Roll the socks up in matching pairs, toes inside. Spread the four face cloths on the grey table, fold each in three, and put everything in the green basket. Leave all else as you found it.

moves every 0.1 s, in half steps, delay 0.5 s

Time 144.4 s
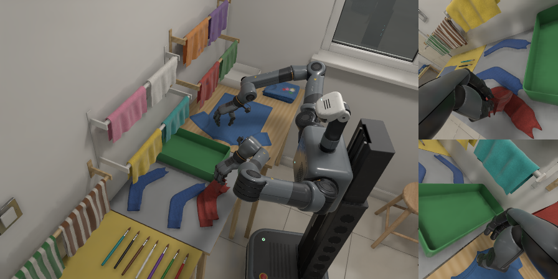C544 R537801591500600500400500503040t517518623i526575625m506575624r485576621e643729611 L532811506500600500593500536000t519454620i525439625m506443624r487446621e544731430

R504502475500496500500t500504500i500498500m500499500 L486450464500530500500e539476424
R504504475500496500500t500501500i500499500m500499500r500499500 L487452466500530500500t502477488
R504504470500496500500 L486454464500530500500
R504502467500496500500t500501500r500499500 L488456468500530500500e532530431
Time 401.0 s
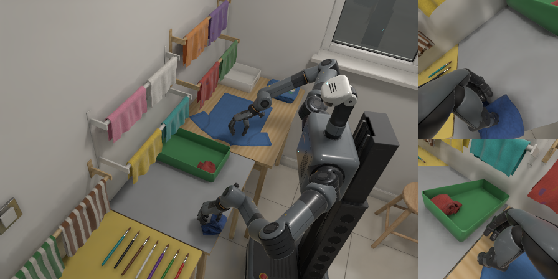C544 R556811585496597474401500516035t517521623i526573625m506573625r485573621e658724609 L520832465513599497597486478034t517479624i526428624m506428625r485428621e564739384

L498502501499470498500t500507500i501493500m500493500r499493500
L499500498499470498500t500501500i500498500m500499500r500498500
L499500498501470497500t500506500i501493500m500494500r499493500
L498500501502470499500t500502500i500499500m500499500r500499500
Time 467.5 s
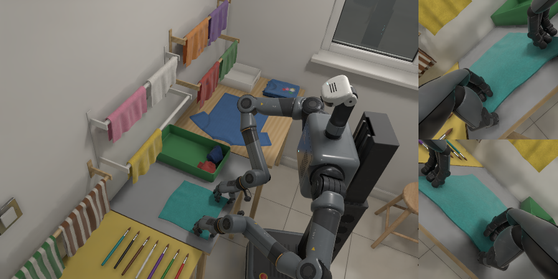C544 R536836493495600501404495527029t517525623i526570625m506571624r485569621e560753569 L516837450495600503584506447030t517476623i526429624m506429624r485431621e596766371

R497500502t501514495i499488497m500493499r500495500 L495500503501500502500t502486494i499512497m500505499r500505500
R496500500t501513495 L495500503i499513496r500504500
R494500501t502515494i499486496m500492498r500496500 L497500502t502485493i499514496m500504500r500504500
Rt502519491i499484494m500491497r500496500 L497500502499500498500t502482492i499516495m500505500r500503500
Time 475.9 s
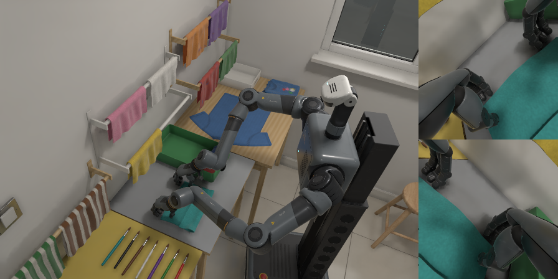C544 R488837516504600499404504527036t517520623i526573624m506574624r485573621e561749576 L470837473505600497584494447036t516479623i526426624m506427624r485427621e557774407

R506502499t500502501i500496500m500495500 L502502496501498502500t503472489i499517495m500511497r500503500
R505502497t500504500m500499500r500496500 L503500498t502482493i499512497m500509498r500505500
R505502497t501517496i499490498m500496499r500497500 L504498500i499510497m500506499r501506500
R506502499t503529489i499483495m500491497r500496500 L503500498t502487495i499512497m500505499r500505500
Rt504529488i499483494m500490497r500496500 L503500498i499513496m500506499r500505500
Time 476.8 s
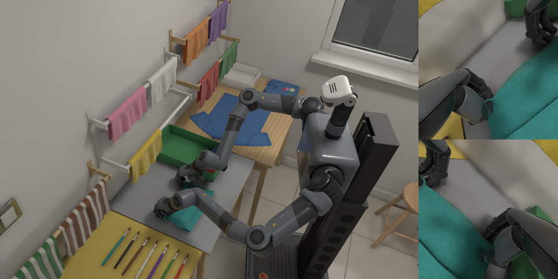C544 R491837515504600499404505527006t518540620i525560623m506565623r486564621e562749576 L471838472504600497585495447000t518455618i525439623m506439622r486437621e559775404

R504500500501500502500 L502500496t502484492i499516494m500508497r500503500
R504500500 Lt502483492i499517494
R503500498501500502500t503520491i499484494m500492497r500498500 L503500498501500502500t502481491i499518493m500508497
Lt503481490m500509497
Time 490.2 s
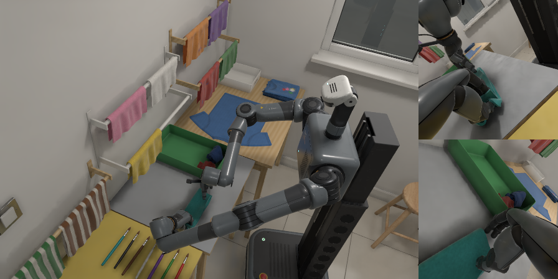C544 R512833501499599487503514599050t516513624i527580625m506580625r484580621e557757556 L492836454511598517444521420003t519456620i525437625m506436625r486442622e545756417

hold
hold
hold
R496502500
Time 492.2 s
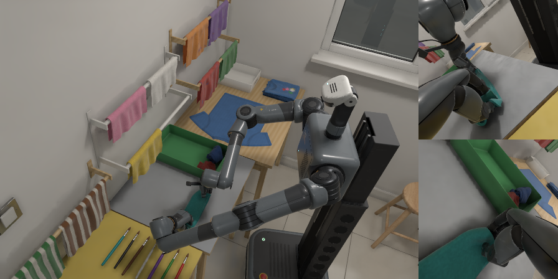C544 R512836499499599483503517598005t519542618i525562622m506567622r485569621e558758555 L492836454511598517444521419002t519456620i525438625m506437625r487443622e545756417

Rt500503499i500495499m500496499r500497500
Rt500507498i499493499m500495499
R498502497502500499500t501510497i499492498m500495499r500498500
Rt502520491i499487495m500492497r500498500
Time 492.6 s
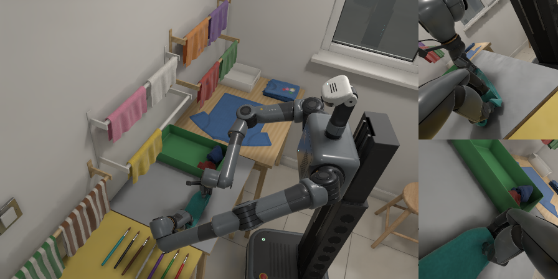C544 R512836499499598480503520598007t518540620i525562623m506565623r486563621e558759556 L492836454511598517444521419002t519456620i525438625m506437625r487443622e545756417

R498502497502500499500t502521490i499486494m500492497r500498500
Rt502522489i499485494m500491497r500498500
R497504499504500500500
Rr500499500
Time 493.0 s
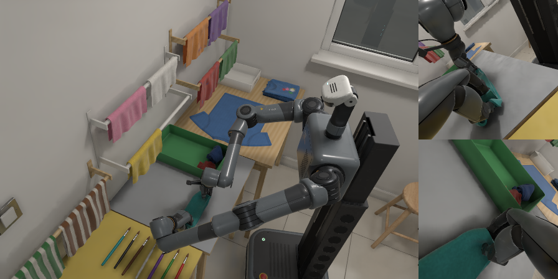C544 R512836498499598479503521598004t518540621i525559624m506562624r486560621e558759556 L492836454511598517444520419002t519456620i525438625m506437625r487444622e545756417

R497502499t503522489i499484494r500499500
Rm500491497r500499500
Rt503523489r500499500
Ri499483494r500499500
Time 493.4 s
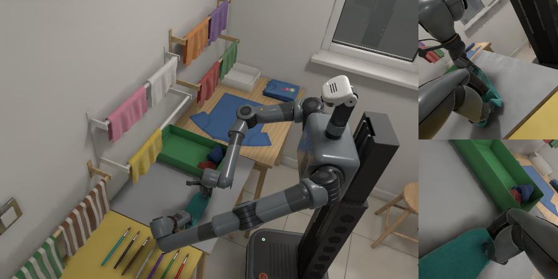C544 R512836498499598480504520598002t518541620i525559623m506561623r486558621e558759555 L492836454511598517444521419002t519456620i525438625m506437625r487444622e545756417

Rm500491497r500498500
R497502499502500499500 L498508497
R497488499506500499500t503525489i499483493m500490497e497488490 L500494500497500502500
R497474502509502499500t503525488i499482493m500490496r500499500e494480490 L499478503495498503500
R495466503509504499500e495482491 L499466505495500503500
R498466504509504499500t503526487m500489495r500498500e495482491 L501462509495500503500
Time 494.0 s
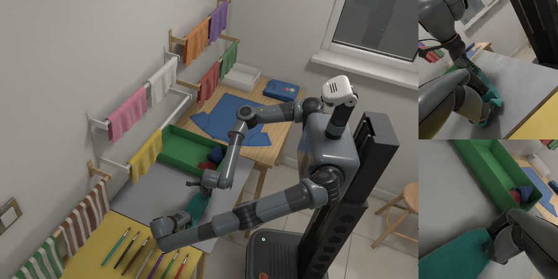C544 R512836498499598482504518598002t518541621i525559624m506560624r487555621e558759555 L492836454511598517444520419002t519456620i525438625m506437625r487444622e545756417

R499464505510502501500i498481492 L501460509495500503500
R499466505509502499500 L500462507497500502500
R498480501506502499500 L499478503r500501499
hold
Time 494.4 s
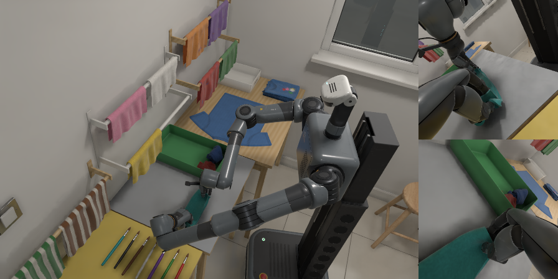C544 R511831498500599487505513599002t518541621i525559624m506559625r487554621e557756553 L492832454510598514444517419002t519456620i525438625m506438625r487444622e545750415

R500500500 L500500500500500500500
hold
hold
hold
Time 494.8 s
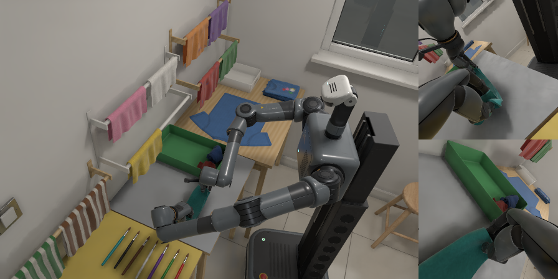C544 R511824500499600493507507599001t518541621i525559625m506559624r487553621e556752551 L492825456508599512444514418002t519457620i525438625m506438625r487444621e545742412

R503500501
hold
hold
hold
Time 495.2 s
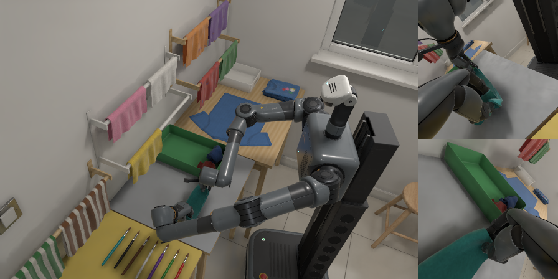C544 R511824500500600493507507600001t518541621i525559625m506559624r487553621e556752551 L491825456508599511444514418002t519457620i525438625m506438625r487445621e545742412

R490474522500490500500e497474523 L510478513500488500500
R477450541500480500500e496442541 L518456527502478499500
R475442549500476500500e500438548 L522446534504474500500
R478448550500474500500e505454548 L523452535503472498500
R479460547500476500500e508466546 L521462536503472498500r500501500
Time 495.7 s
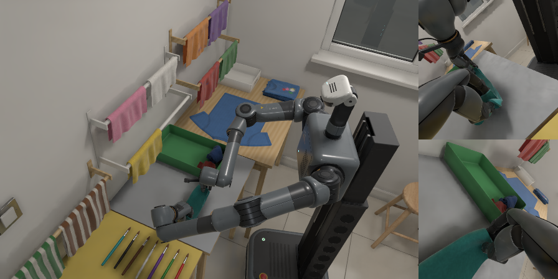C544 R511824500500600493507507600001t518541621i525559625m506559624r487553621e556752551 L491825456508599512444514418002t519457620i525438625m506438625r487445621e545742412

R477470548500476500500 L521468541503472498500
R480480549502476499500 L522476543504474500500
R482484552503476501500 L524480546504476500500
R484486553501476502500 L526484549504476500500
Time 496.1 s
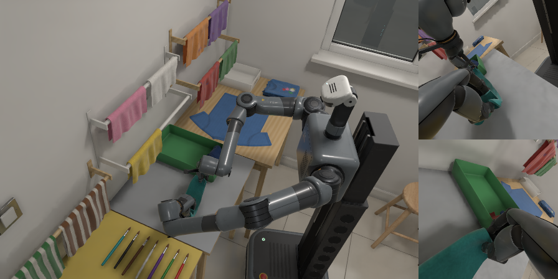C544 R506812511501600493487507599001t518541621i525559625m506559624r487553621e556741561 L496814464506599515464516408002t518457620i525438625m506438625r487444621e549732403

R486488552501476502500 L528486553504476500500
R486492552503474501500 L529488555506474499500
R486494552503474501500 L529490555506474499500i498520492m500513495e508488493
R488496551503476501500 L529494555505476501500
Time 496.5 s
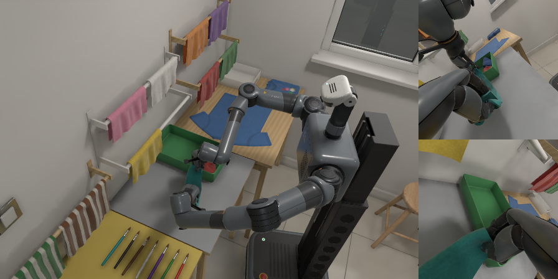C544 R501808520502600494472506596001t519541621i525559625m506559624r487553621e559736571 L500809472504598518480518404002t517457620i525439625m506438625r487444621e553726398

R488496551501476502500 L530494559505476501500t504477489
R488500551500476500500 L529496562504476500500
R488500551501476502500 L529498562504476500500r500502500
R488502551501476502500 L527498563505476501500t505476488
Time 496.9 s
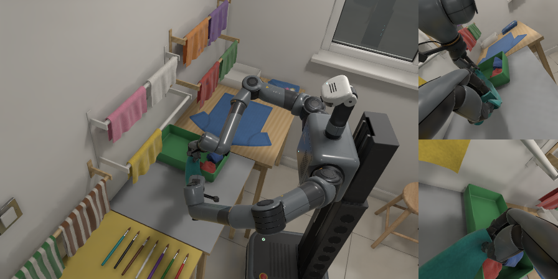C544 R498806533502600497452504587001t519541621i525559625m506559624r487553621e563733581 L507806486500598522501522402002t516457620i525439625m506437625r487444621e555723395

R490504550501476502500 L527498563504476502500i498520492
R490504547501478502500m500490496 L526498566504478502500m500514494
R491506549501478502500 L526498568504478502500
R489506548501476502500t502526487 L524498569504476502500r500503499
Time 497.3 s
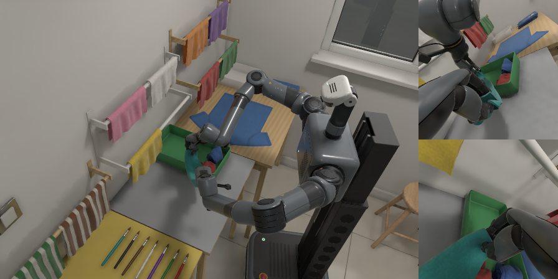C544 R495806543502600498438503578001t519541621i525559625m506559624r487553621e570732590 L512806498496597524517525405002t516457621i525439625m506437626r487444622e555724396

R489506545501476502500 L524498569505476501500
R489508545501476502500 L523500568505476501500
R490508543501478502500 L522500566504476502500e474520559
R492512542501478502500 L521500569504478502500e476518570
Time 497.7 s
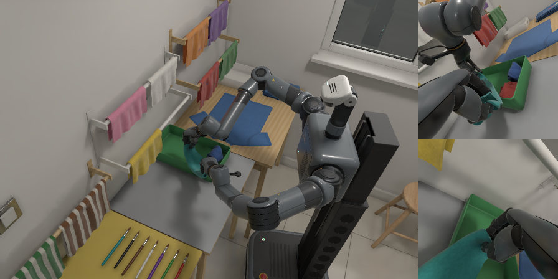C544 R493807554501600499425502566001t519541621i525559625m506558624r487553621e576731597 L518806513490596526534527410002t515457621i525440625m506438626r487444622e551727402

R492516542500478500500 L522500573505478504500e478526573
R492518542498478501500 L521504576503478505500e481530583
R494522541498478501500 L518506575502478503500e485528590
R493526539500476500500 L515506574504476502500e493528587
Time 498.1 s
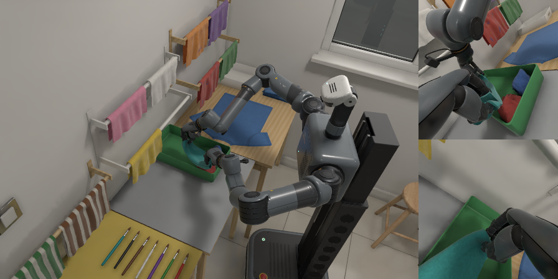C544 R490809565500600500413500549001t520541621i525559625m506558625r487553621e582731603 L523805530484595526551531420002t515457621i525440625m506438626r487444622e545733412

R492528535500476500500 L510508568505476504500e499528586
R487526529498478501500 L503506561505478504500
R483528522500480500500 L498508548503480505500
R478524517500484500500 L491510536502484503500
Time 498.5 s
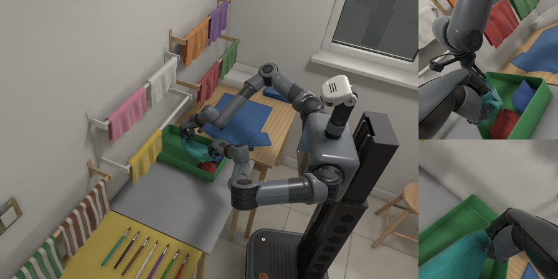C544 R488814574500600500406500534001t520541621i525559625m506558625r487553621e587732606 L527806546477594525563534430001t514457621i525441625m506438626r487444622e541738430

R472524516500490500500 L482512529501490502500
R470524513501494502500t501526487 L476516526500494500500
R470524515501496502500 L473518525500494500500
R468524516500494500500e474512478 L470520524502494499500e509512527
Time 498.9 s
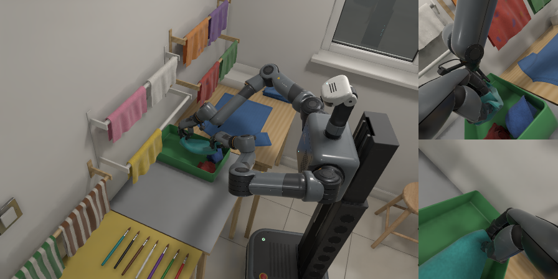C544 R485819580500600500402500519001t520541621i525559625m506558625r487553621e587734606 L527808558471593523572537441001t514457621i525441625m506437626r487444622e541744447

R469522514498494501500m500490495e471512478 L471520522503496501500t507475488
R479510508r500499500 L479512512501498502500
hold
R500498500501500502500
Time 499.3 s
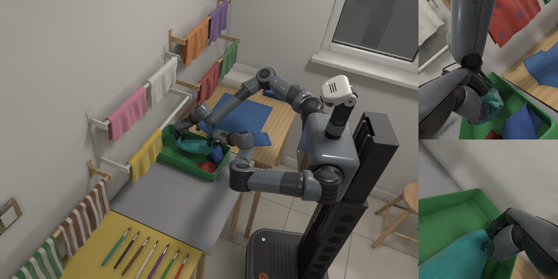C544 R479825583500600500401500513001t520542621i525559625m506558625r487553621e582738603 L522811564470593521575537446001t514457621i525441625m506437626r487444622e543748454

hold
hold
R500500500
R498500501 L498502501
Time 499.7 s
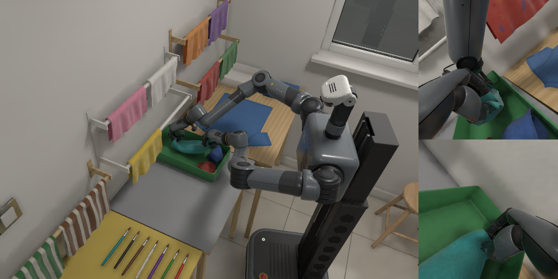C544 R474828585500600499401500511000t520542621i525559625m506558625r487552621e579740600 L517814567469593521577537448001t514457621i525441625m506437626r487444622e544750458

R488502511501500502500 L489510509500498500500
R475508521501498506500 L479520519
R475512521501498506500 L478526522
R481510518501500506500 L482528517
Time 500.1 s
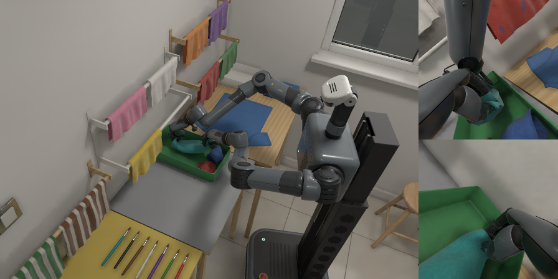C544 R475828585500600500401500511000t520542621i525559625m506558625r487552621e579740600 L517814567469593521576538448001t514457621i525441625m506437626r487444622e544750458

R487510510 L491526508
R491508505500500504500 L497522502500500500500
R495508503 L498522501e506508506
R496510505 L498524501499500498500e505508509
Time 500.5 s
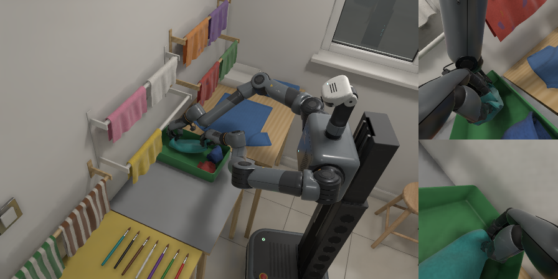C544 R470830589496600500401496510000t520542621i525559625m506558625r487552621e577742598 L513819570469593521577537448001t514457621i525441625m506437626r487444622e546753461

R497512502501500502500 L499524503e507512508
R498510501 L498524501e507512508
R500506500 L500512500e504508502
Ri498480491
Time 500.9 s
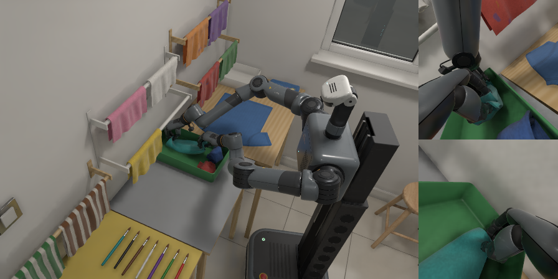C544 R468831590494600500401494510000t520542621i525559625m506558625r487552621e576745597 L512824571469593520577537448001t514457621i525441625m506437626r487444622e548756464

hold
L500500500
hold
hold
